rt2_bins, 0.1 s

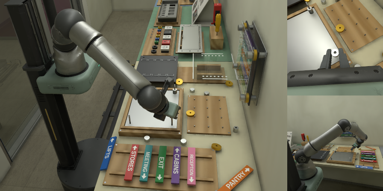R 548 -304 85, 27 58 -77, 91 -42 0, 18. Base. Camera 605 -1140 786, -15 79 -59, 99 14 -7

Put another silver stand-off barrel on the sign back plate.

0 128 128 128 128 128 128 255 128 128 128
